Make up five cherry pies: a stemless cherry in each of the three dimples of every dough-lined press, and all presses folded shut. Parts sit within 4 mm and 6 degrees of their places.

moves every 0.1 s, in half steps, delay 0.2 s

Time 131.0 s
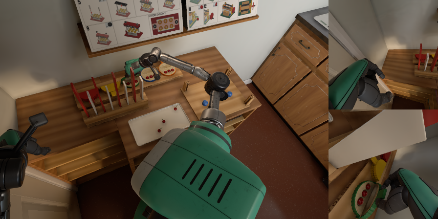C560 R473706418482591537410500457013t515527625i516566625m507544565r490541558l478540553e580672385 L426632287514596526588500452023t514480624i515427625m506457574r490460566l478461559e442643200

R509542481473500487500
R507536487483500493500
R503528491
R502522493
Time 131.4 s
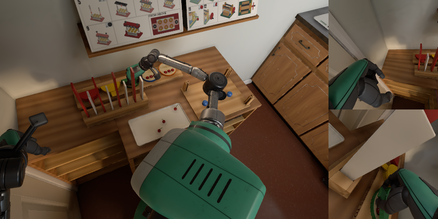C560 R477715411492598516410500457013t515527625i516566625m507544565r490541558l478540553e577674385 L426632287514596526588500452023t514480624i515427625m506457574r490460566l478461559e442643200

R501516496
R499512498t501506499i500497500m500501500r500501499l500501500
Rt500502500i500499500m500501500r500501500l500501500
Rt500499500i500501500m500499500r500499500l500499500
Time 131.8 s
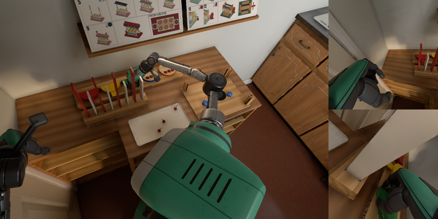C560 R477720410494599513410500457013t515527625i516566625m507544565r490541558l478540553e578674385 L426632287514596526588500452023t514480624i515427625m506457574r490460566l478461559e442643200

Rt500499500m500499500r500499500l500499500
R500496500t500499500i500502500
R500486500t500498500i500503500
R501474502t500495499i500505500m500500502r500500501l501500501
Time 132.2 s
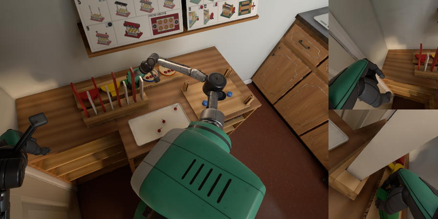C560 R477721410494599513410500457016t515525625i516567625m507543565r490541558l478540553e577675385 L426632287514596526588500452023t514480624i515427625m506457574r490460566l478461559e442643200

R504464507502500499500m500500505r500500503l501499502
R507462517504500501500m500500506l501498503
R515472535508500504500t500499500m500500506l501498503
R523488554510500505500i499501500r500500502l500500502
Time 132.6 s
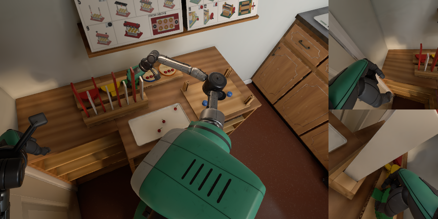C560 R477715411494599514410500457022t515520624i515572625m507543569r490541560l479540554e577674385 L426632287514596526588500452023t514480624i515427625m506457574r490460566l478461559e442643200

R531498572512500505500m499500503r500500502l500500502
R534500584513500507500t500501500i500501500r500500502
R536500589515500508500r500500502l501500502
R536498589517500507500r500500502
